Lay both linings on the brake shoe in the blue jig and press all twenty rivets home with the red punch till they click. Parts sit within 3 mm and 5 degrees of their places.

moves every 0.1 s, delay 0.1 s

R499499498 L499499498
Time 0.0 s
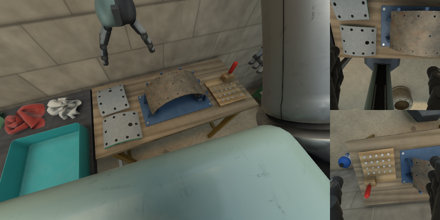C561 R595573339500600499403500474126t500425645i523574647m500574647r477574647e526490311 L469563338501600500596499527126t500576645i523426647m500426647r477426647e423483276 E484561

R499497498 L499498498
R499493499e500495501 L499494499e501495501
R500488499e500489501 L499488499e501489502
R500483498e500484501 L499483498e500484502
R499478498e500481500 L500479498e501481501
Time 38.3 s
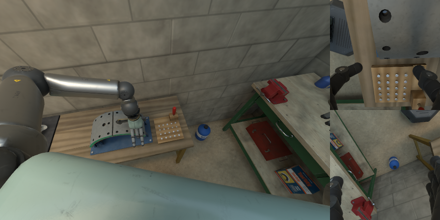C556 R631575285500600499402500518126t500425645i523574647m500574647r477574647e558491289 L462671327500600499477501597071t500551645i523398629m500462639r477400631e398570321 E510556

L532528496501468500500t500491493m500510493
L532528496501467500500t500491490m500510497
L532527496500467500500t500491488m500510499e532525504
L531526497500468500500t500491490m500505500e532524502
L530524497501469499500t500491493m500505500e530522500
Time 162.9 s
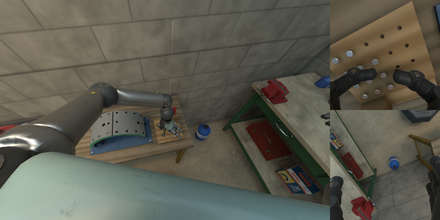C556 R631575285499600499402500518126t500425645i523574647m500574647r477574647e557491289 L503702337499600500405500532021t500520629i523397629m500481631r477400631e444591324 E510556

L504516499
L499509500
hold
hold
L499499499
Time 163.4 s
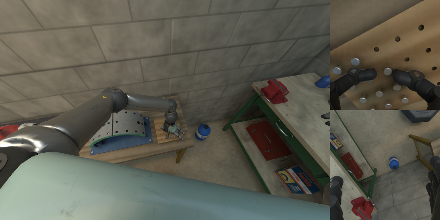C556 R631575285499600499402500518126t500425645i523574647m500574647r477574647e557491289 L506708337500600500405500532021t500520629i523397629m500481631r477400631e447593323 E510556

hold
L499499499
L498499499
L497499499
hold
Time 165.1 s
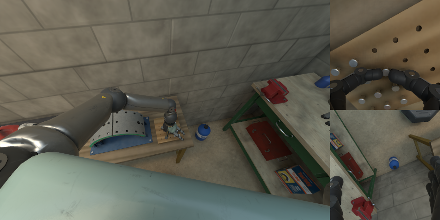C556 R631575285499600499402500518126t500425645i523574647m500574647r477574647e557491289 L505708337500600500406500533007t500514629i523397629m500490631r477398629e446593323 E510556

L500496499t500497498i500506505m500505497r500506505
L499492499i500506505r500506505
L497482499i500506505m500504499r500506505
L492471498500499500500r500507505
L477463497500498499500i500502501
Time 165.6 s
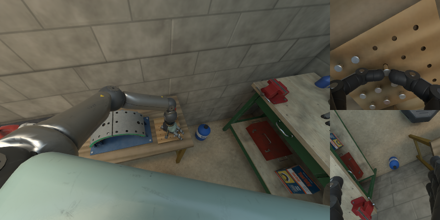C556 R631575285499600499402499518126t500425645i523574647m500574647r477574647e557491289 L504702337500600500406500533005t500514629i523406637m500491630r477406637e442589325 E510556

L460460497500497498500
L451460498499496498500t500496499r500503502e443474503
L449461497499496498500
L448463497499496498500
L447465497499495498500
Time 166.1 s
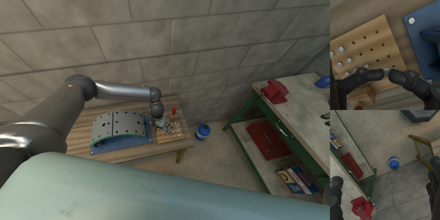C556 R631575285499600499402500518126t500425645i523574647m500574647r477574647e558491289 L483681337504600501404503527005t500514629i523412640m500491631r477412640e412577325 E510556

L446467497499495498500
L446469497500496498500
L443472497500496498500e450476471
L442474497499495498500
L441478498499495498500
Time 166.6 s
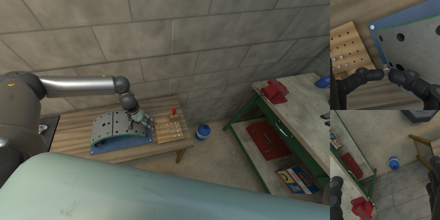C556 R631575285499600499402499518126t500425645i523574647m500574647r477574647e558491289 L452664336508600501402507518005t500514629i523412640m500491631r477413641e381564309 E510556

L441482498500495498500
L440485497500495498500
L440488497500495498500
L447494498500495498500
L456500498499496498500
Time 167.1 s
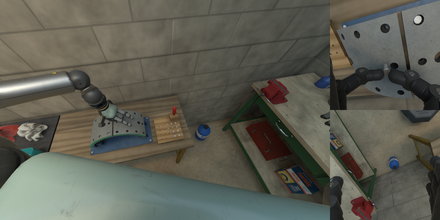C556 R631575285499600499402500518126t500425645i523574647m500574647r477574647e558491290 L420656335512599501401511509005t500514630i523412640m500491631r477413641e363557285 E510556

L475507499500498499500
L491512500500499500500
L500509499
hold
L501499499
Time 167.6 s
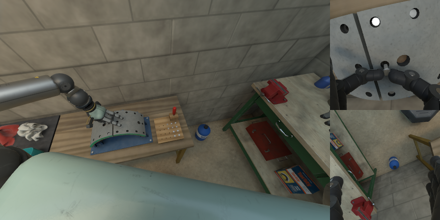C556 R632575285500600499402500518126t500425645i523574647m500574647r477574647e558491289 L411660335513599501401513506005t500514630i523412640m500491631r477413641e361557282 E510556

hold
hold
hold
L502499499
L503499499
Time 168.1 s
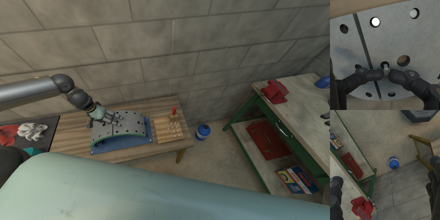C556 R631575285500600499402500518126t500425645i523574647m500574647r477574647e558491290 L411660335513599501401513506005t500514630i523412640m500491631r477413641e361557282 E510556

hold
hold
hold
L501500499
L501502500
L500504500
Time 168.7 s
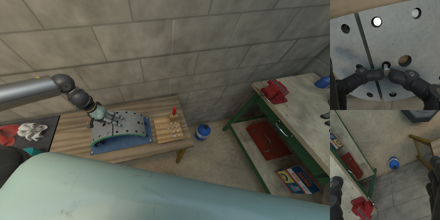C556 R631575285500600499402500518126t500425645i523574647m500574647r477574647e558491290 L411660335513599501401513506005t500514630i523412640m500491631r477413641e361557283 E510556

L500505499
L501505499
L501504499
L501503499
L502503499
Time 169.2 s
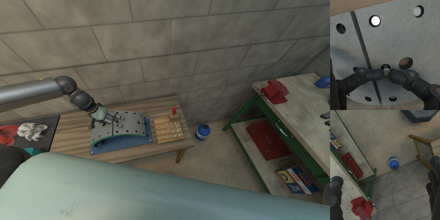C556 R631575285500600499402500518126t500425645i523574647m500574647r477574647e558491290 L411663335513599501401513506005t500514630i523412640m500491631r477413641e362558283 E510556

L502504499
L502504499
L502503499
L501499499
hold
